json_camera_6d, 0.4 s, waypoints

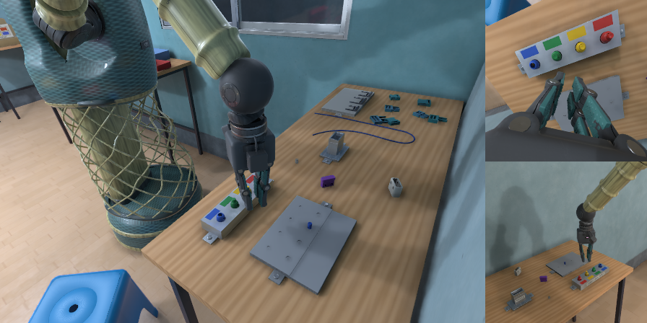R 22 69 562, 7 82 57, 96 -22 19, 17. Camera 465, -7 -82 -57
{"arm": {"position": [0.022, 0.069, 0.562], "rotation": [-0.282, -0.533, 0.798, 0.957, -0.215, 0.194], "gripper": 0.017}}

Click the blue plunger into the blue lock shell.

{"arm": {"position": [0.118, 0.094, 0.531], "rotation": [0.189, -0.569, 0.801, 0.979, 0.048, -0.197], "gripper": 0.017}}
